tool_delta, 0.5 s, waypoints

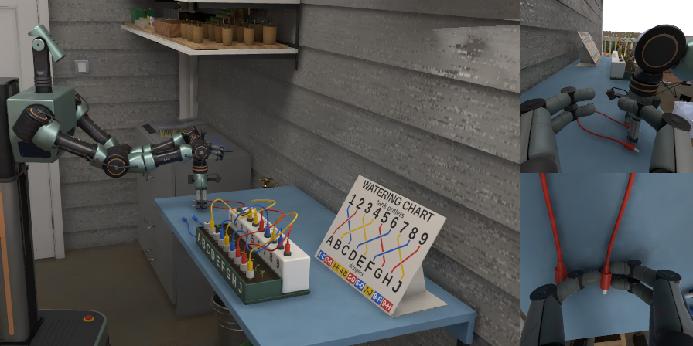R -213 842 2364, 0 100 0, 22 0 -98, 10, tips 0 -15 129, 12 11 131, -12 12 131. L -173 666 2470, 44 14 -89, -90 0 -44, 28, tips 0 23 130, 12 -22 131, -12 -22 131. Base. Camera 842, 1 28 96, 100 -2 0

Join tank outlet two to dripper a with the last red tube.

R502500460501501499490t500514492i500489494m500489494 L500499500t500500500i500499500m500499500 B500500500
